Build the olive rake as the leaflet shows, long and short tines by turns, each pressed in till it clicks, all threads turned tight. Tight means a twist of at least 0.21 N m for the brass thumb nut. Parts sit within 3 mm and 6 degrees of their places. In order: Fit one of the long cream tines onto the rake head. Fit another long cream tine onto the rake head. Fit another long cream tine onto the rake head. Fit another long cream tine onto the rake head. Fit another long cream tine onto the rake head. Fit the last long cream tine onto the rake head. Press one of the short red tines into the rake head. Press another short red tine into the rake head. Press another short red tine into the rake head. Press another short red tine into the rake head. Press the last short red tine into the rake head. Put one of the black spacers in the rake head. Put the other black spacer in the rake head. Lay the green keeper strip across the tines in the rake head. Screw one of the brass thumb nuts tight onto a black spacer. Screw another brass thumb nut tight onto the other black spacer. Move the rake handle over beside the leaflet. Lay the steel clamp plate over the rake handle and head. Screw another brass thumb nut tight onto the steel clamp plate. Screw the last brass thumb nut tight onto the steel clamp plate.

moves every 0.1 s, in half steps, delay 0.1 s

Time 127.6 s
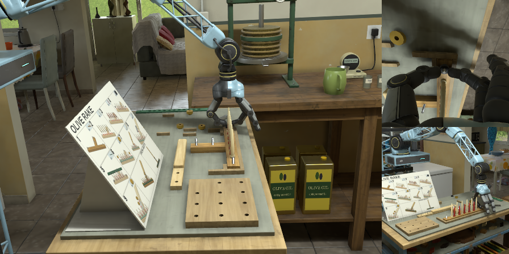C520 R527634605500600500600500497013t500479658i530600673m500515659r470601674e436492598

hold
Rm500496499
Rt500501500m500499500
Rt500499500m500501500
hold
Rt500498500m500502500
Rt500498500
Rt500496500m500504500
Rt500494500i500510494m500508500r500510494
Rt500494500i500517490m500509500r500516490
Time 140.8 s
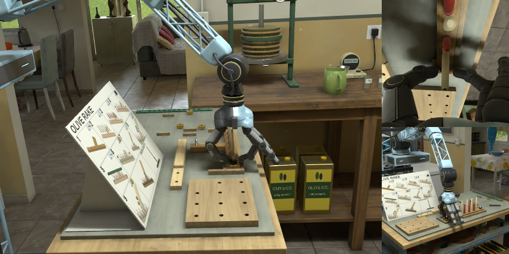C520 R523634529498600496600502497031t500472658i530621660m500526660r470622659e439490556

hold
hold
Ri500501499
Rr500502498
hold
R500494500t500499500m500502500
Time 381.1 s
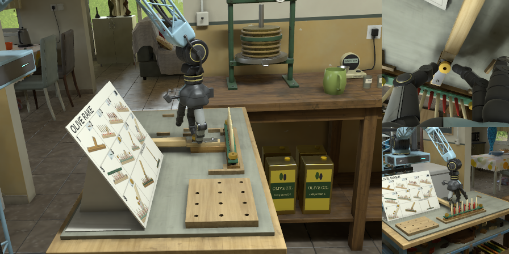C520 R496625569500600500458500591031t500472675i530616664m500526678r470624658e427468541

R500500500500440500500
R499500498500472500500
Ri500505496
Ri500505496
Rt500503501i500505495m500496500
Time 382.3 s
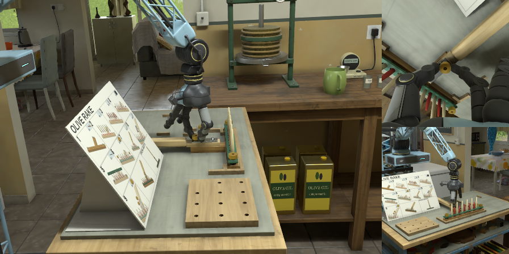C520 R496626569500600500435500576022t500476676i530618663m500521678r470622659e427469537

R500500500502516499500t500533484i500495504m500452471r500492506
R501500502502544499500i500496503r500492506
R501500502500548500500i500496502r500492505
R502498503499526498500i500497502r500492505
Ri500498501r500492505
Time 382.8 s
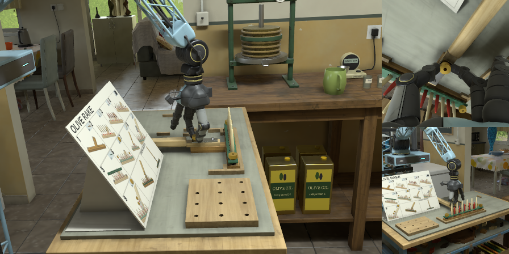C520 R496626569499600500458500591019t500478675i530609669m500520677r470610668e427468540

Ri500495503r500492505
R501498502500500500500i500495503r500492504
Ri500495503r500492504
Ri500496502r500492504
R501498502500512500500
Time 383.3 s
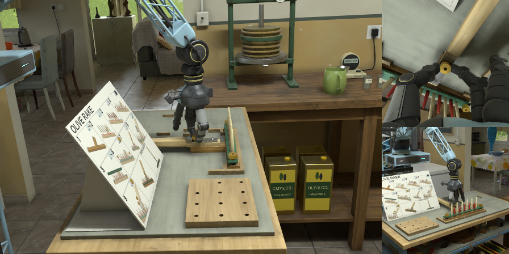C520 R496626569500600500458500591019t500478675i530604672m500520677r470599674e427468540

R501498502500532500500
R501498502499536498500i500497501
R500498500499520498500
Ri500496501m500454472
R500498500500502500500i500496502
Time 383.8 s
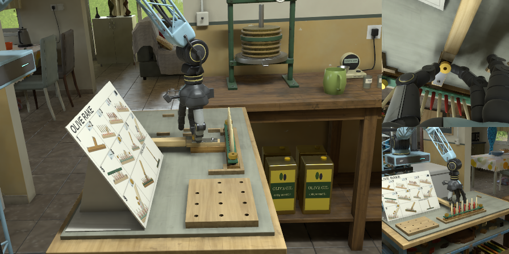C520 R496626569500600500476500597019t500478675i530599674m500519677r470594676e427467543

hold
R500498500500510500500
R500498500500522500500
R500498500500524500500
hold
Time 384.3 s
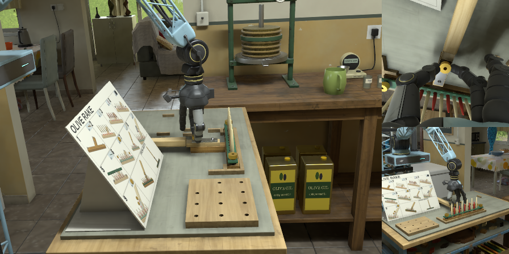C520 R496626569500600500485500599019t500478675i530596676m500520677r470594676e427467545

hold
Rt500524489i500499500m500463481
Rt500508497i500499500m500486495
Rt500499500i500501500m500500501
Ri500501500m500501500
hold
Rt500500499m500500499
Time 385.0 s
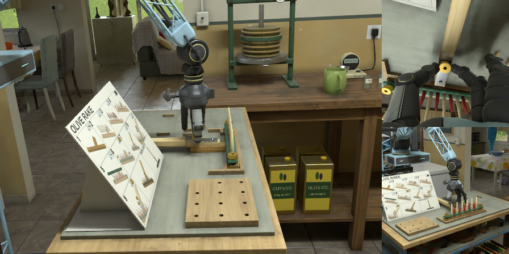C520 R496626569500600500488500599024t500475675i530596676m500522678r470594676e427467545

Rt500498499m500502499
Rt500497499m500502499
Rt500497500m500503500
Ri500502499m500502500r500502499
Rt500499501i500515492m500502501r500515492
Ri500517490r500517491
Ri500516490r500517490
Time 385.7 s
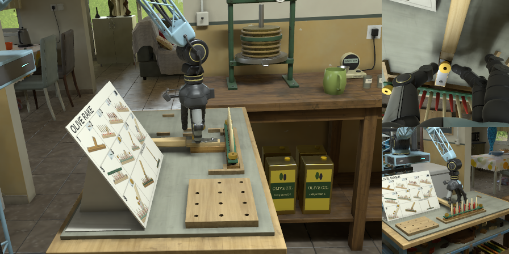C520 R496626569500600500488500599030t500472675i530603673m500525678r470601673e427467545

Ri500512491m500501500r500516489
Ri500513490r500514490
R500500500500498500500r500511492
R500500500500476500500i500507494
R500498500500454500500r500502498
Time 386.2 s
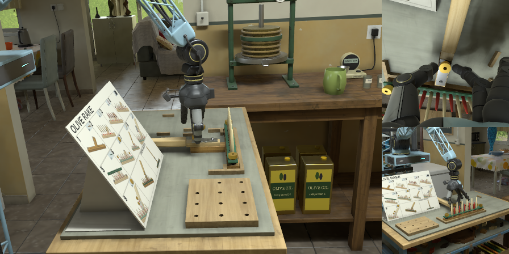C520 R496626569500600500486500599031t500472675i530623658m500526678r470624658e427467544

R499498498500444500500
R499500498500446500500i500503497r500502498
R500500500500466500500r500503497
R500500500
hold
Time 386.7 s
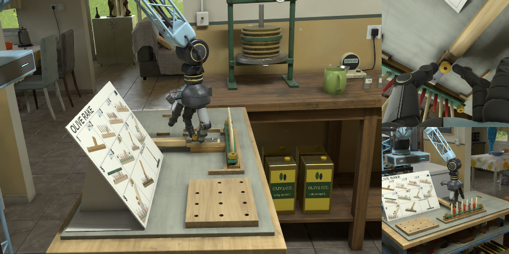C520 R497625569500600500447500585032t500472675i530622659m500526678r470622659e427469539

Rt500501500i500503498m500498500r500503497
Rt500504500m500495500
hold
Rt500504500m500495500r500503497
Rt500501500m500499500
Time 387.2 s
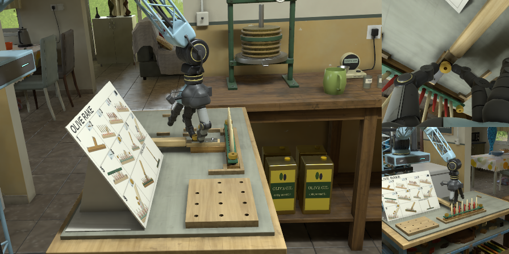C520 R496625569500600500448500585025t500475676i530624657m500523678r470621660e427469539

Rt500511496i500497503m500482493r500501499
Rt500523490i500493506m500464482r500498501
Rt500532484m500452471r500495504
R500498500500506500500t500531485i500492506m500454473r500493505
R500498500500530500500t500531485i500492506m500454473r500495504
R500498500499552498500i500492506r500496502
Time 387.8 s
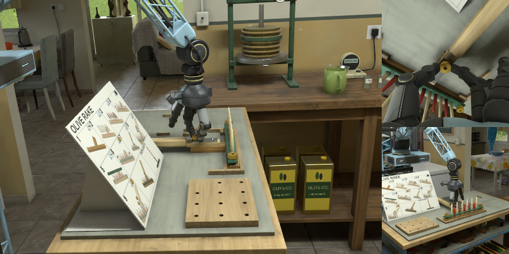C520 R496626569500600501452499588020t500477675i530617664m500520677r470611668e427468540

R497498500499540498500i500492505r500499501
R497498500500516500500i500492505
Ri500492505r500496503
Ri500492505r500498501
R497498500498504501500i500492505
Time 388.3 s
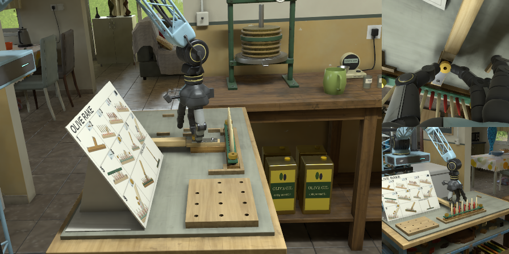C520 R497626569500600501473499596019t500477674i530605671m500519677r470607671e427467542

R499498498498522501500
R500498500499538498500
R500498500499530498500
Ri500500499
hold
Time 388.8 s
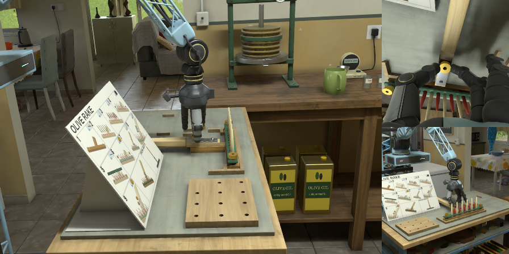C520 R496626569500600500491500600019t500477674i530598676m500519677r470603674e427466546

hold
Ri500497501
hold
hold
hold
R500498500500516500500
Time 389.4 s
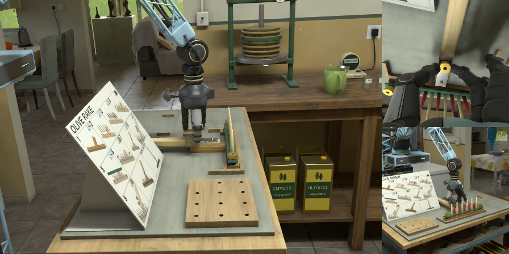C520 R496626569500600500491500600019t500477674i530595676m500519677r470603674e427467546

R500498500500528500500
R501498502500522500500
hold
hold
R500498500499516498500
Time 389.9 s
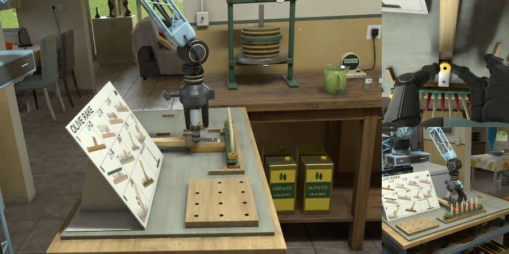C520 R497626569500600500503500600019t500477674i530595676m500519677r470603674e427466547

R500498500499528498500
R500498500500522500500
hold
hold
Rt500523490m500465482r500504498
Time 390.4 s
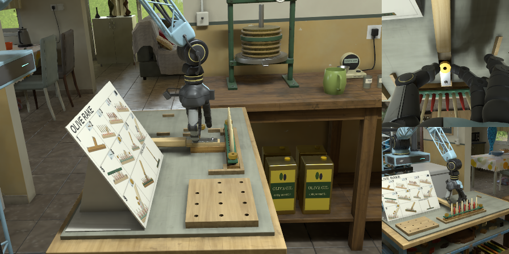C520 R497626569500600500515500599019t500477674i530595676m500519677r470603674e427466549

Rt500508497m500487495r500501499
Rt500499500m500500501r500499500
Rm500501500r500499501
hold
R498500501t500500499m500500499
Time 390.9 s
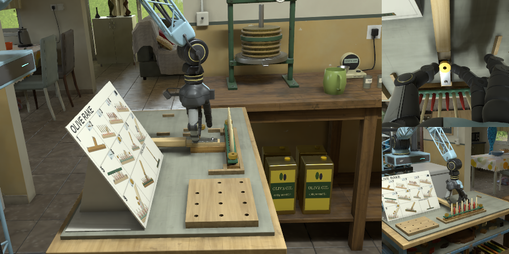C520 R497625569500600500516500599024t500475675i530595676m500522678r470604673e427466549

Rt500498500i500504498m500502500r500502499
Rm500503500
Rt500498500
Rm500501500
hold
Ri500505498m500501500r500504498
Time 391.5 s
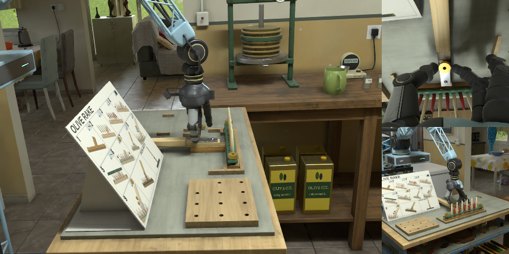C520 R496625570500600500516500599029t500472675i530599674m500524678r470606672e427465549

Ri500514492r500509494
Rt500499501i500516490m500503500r500514489
Rt500498501i500516489r500512491
R500494500t500497501i500513490m500503500r500507494
R500472500t500497500i500509493m500503500r500505496
R499450506500498500500i500507495m500503500r500506495
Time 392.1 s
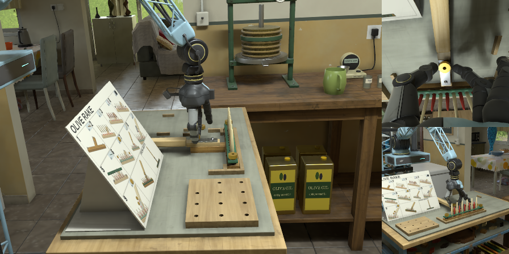C520 R496625570500600500516500599034t500470676i530619661m500528678r470617664e426464549

R502446522500484500500t500498500r500507494
R502460542500468500500
R508486558498450501500
R508506571498438501500r500503497
R507518576500432500500
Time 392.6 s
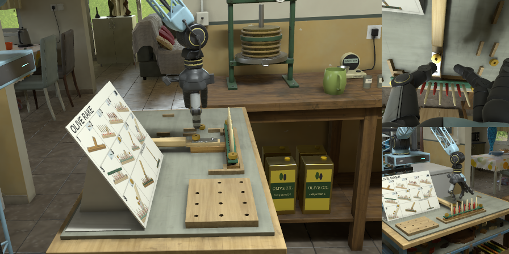C520 R497615579500600500487500599039t500468676i530625657m500530678r470622659e425462551

R510518579500432500500
R507518579500432500500
R508518581500432500500
R508520581500432500500
R508518581502432499500
